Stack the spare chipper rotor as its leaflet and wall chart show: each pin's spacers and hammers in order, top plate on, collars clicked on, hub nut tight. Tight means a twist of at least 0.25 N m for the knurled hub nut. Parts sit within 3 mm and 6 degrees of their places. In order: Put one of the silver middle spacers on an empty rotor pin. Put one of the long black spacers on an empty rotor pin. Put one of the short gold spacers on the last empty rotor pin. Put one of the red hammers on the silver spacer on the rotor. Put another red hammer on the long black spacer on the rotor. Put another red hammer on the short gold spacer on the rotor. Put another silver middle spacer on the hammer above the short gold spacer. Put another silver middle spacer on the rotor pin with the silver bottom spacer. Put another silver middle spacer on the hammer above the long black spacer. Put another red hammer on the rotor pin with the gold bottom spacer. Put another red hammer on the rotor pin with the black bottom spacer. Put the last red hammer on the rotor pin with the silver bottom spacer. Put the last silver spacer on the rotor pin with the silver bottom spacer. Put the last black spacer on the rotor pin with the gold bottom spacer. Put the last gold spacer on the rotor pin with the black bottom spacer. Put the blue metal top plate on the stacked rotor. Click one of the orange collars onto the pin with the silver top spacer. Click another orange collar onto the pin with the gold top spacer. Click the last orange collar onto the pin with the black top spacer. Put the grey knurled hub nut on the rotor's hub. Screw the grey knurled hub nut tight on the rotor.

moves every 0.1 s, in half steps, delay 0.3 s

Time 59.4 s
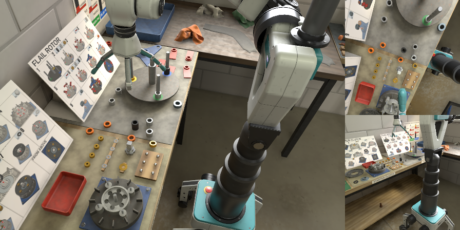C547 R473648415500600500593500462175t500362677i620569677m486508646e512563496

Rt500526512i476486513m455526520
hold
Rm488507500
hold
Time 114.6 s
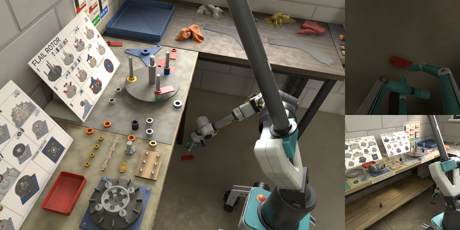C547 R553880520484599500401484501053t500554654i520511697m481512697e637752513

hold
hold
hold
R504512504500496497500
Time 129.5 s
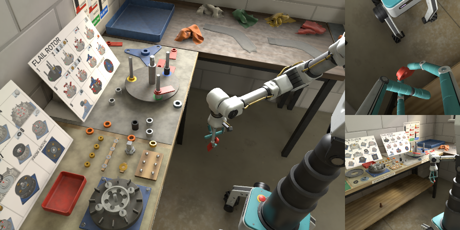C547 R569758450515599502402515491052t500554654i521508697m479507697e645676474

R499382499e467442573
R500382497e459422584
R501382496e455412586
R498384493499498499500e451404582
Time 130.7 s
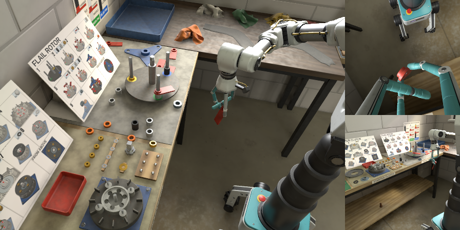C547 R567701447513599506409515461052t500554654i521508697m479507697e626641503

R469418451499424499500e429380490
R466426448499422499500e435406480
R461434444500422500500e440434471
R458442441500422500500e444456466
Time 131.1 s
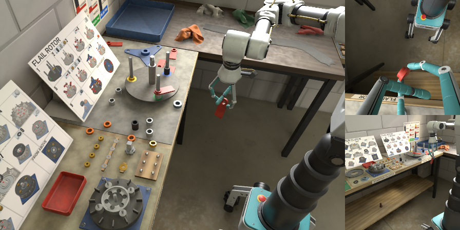C547 R562684441509599512436515425052t500554654i521508697m479507697e612617506

R454450443500424500500
R451456443500424500500
R449464446500424500500
R447470448500422500500
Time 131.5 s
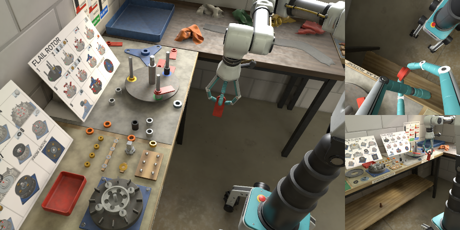C547 R555673432503599515477515404052t500554654i521508697m479507697e600604501

R448478451500422500500
R446482452499422501500
R446484455500422503500
R446488455500422503500
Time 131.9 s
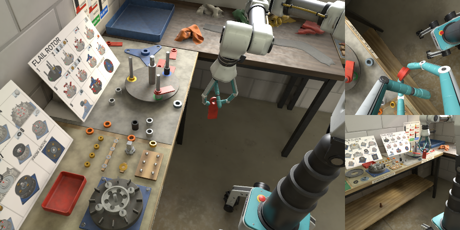C547 R546668424497599514522515403052t500554654i521508697m479507697e591600494

R445490456501422501500
R445494456500422500500
R448494459500426500500
R453496463499432501500
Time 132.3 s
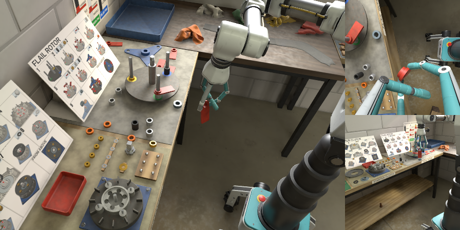C547 R536666416490599512562515423052t500554654i521508697m479507697e586598489

R460496470499442501500
R467496474500452503500
R475496480500462503500
R481498483500472503500
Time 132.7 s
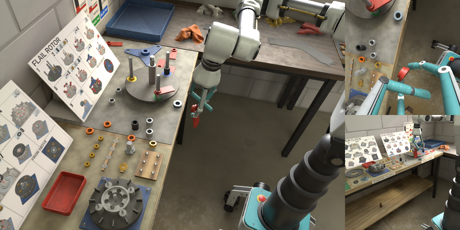C547 R527665409487599506589515456052t500554654i521508697m479507697e582598484

hold
R495498493500492500500
hold
hold
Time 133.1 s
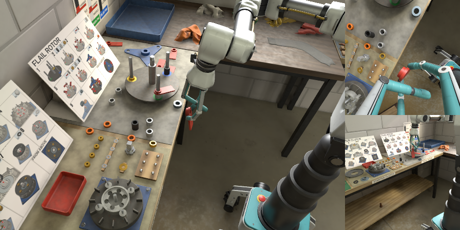C547 R522665406485599503596516477052t500554654i521508697m479507697e580598482

hold
hold
hold
R503498497
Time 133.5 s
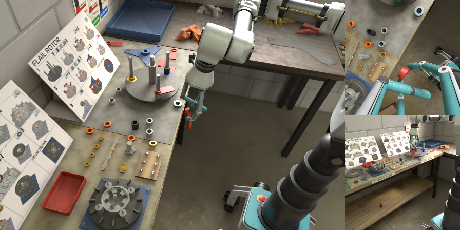C547 R521665405485599503597515479052t500554654i521508697m479507697e580598481

hold
hold
B503499500
B513498500
R500498497 B527495501
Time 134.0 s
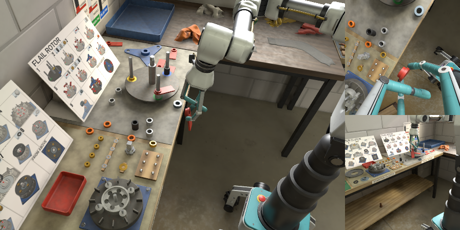C547 R522665405485599503597515479052t500554654i521508697m479507697e580598481

B540493501
B551491502
B558489502
B561489502
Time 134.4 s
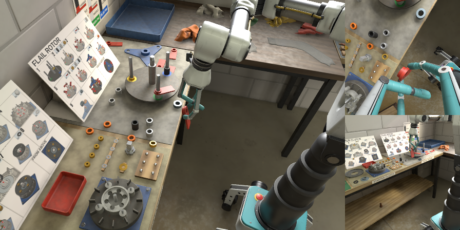C547 R517665408484599503596516479052t500554654i521508697m479507697e575598485

B560489501
B556490501
B547492502
B535494502
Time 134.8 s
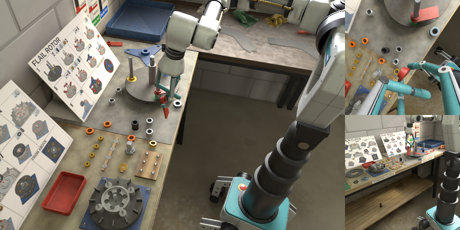C547 R497666421485599503597515479052t500554654i521508697m479507697e556598498

B522496501
hold
hold
hold
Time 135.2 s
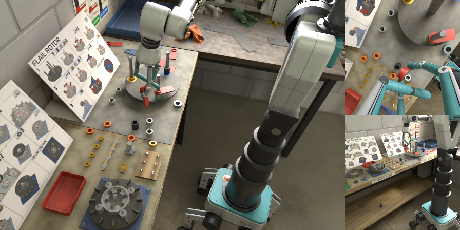C547 R480666433485599502597515480052t500554654i521508697m479507697e538598509

hold
hold
hold
hold
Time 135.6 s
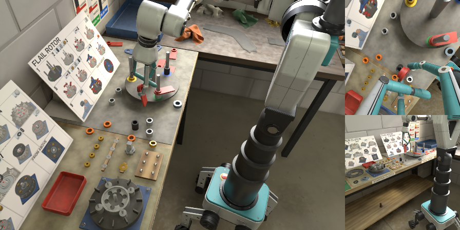C547 R479665433485599503597516480052t500554654i521508697m479507697e536598510

hold
hold
R490506499502500504500
R478514504502500510500
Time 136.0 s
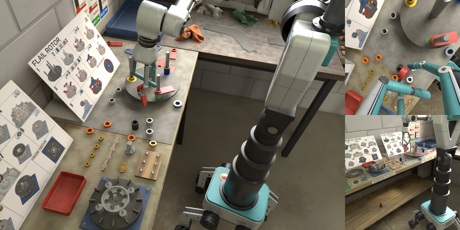C547 R479665433485599503597515480052t500554654i521508697m479507697e536598510

R462524506503500514500
R454530509505500518500
R448536509505500521500
R445536510505500524500
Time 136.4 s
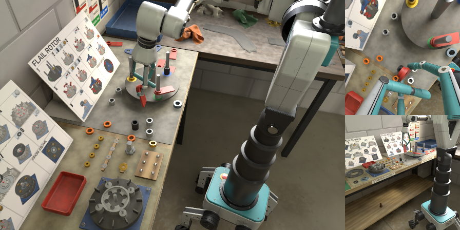C547 R477667434483598503596518480052t500554654i521508697m479507697e536599510

R447538511505502524500
R445538510504502522500
R445538510504500522500
R444536511504500522500
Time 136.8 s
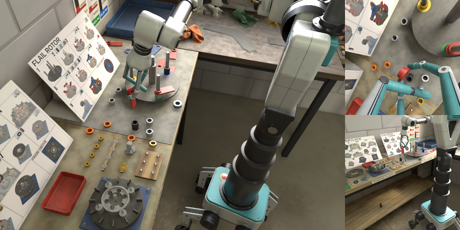C547 R467673436472596506594529481052t500554654i521508697m479507697e536602510

R447536511507500522500
R450534511505500521500
R455530508504500520500
R465524506502500515500
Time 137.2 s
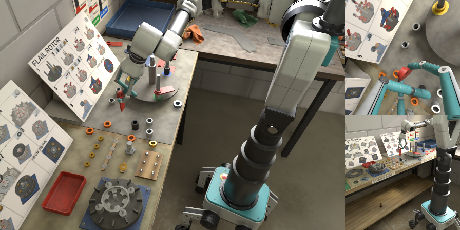C547 R457679439460591508589541481052t500554654i521508697m479507697e536607509

R479514502503500511500
R492506500
hold
hold
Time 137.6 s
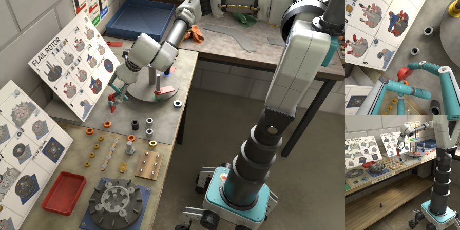C547 R448685441450586511584551482052t500554654i520508697m479507697e536612507

hold
R503504497
R503512497
R503518497
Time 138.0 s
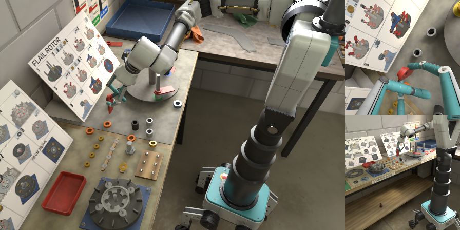C547 R446686441448585512583553482052t500554654i520508697m479507697e536613507

R506518497
R510514495498500496500
R518510495497500492500
R522506493498500487500
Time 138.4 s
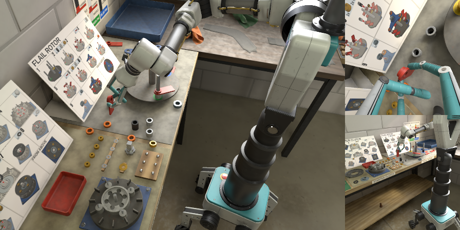C547 R447688441448585512583553482052t500554654i520508697m479507697e536614507

R525508493497500486500
R522512493498500485500
R522514493498500485500
R520516493498500485500
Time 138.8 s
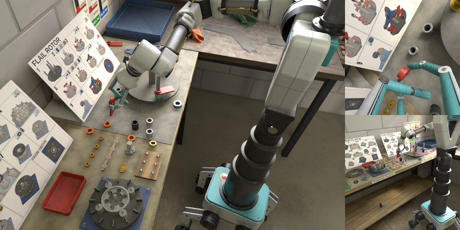C547 R449690440451587510585550482052t500554654i520508697m479507697e536615507

R518518495498500485500
R515520495497500486500
R517518494497500486500
R517520494497500486500
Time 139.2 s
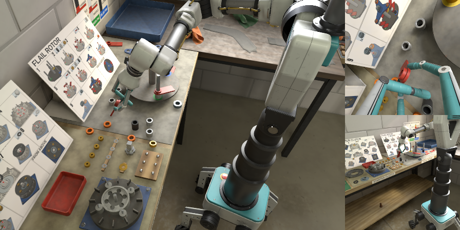C547 R454692439459591509589542481052t500554654i520507697m479506697e536614506

R514522494498500485500
R513522495498500485500
R510522495497500486500
R510522495497500486500
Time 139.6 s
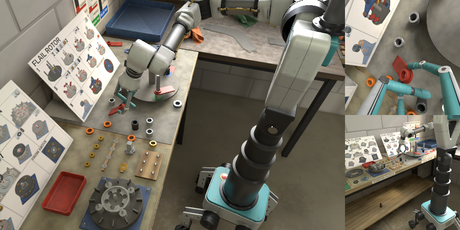C547 R457696439467594507592534480052t500554654i520507697m479507697e536615506

R507522495497500486500
R506522497497500486500
R503522497498500487500
R503514497
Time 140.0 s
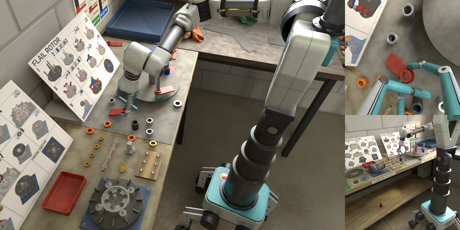C547 R459701438475597505595525480052t500554654i520507697m479507697e535617504

hold
hold
hold
Ri511506500m489506500
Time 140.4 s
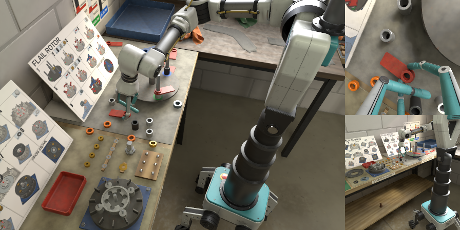C547 R460705438482598504596518479052t500554654i520507697m479507697e534618502

hold
R501498499i511506500m489506500
Ri510507501m491507501
Ri504505502m496506502
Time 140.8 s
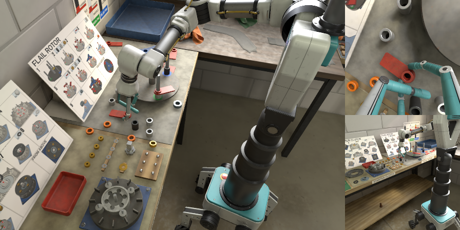C547 R460705438483598504596518480059t500554654i524511697m475510696e534618502

Ri500503502m500504502
Ri497503503m503503503
Ri496503503m505503503
Ri494504503m506504503
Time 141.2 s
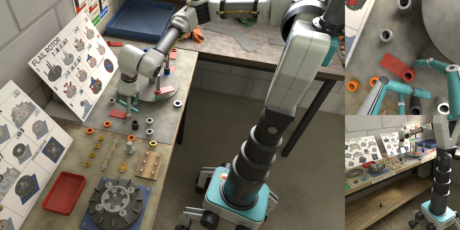C547 R460705438483598504596518479075t500554654i535517698m465517698e534618502

Ri494504501m506504501
Ri494503499m505503499
Ri497503497m502502497
hold
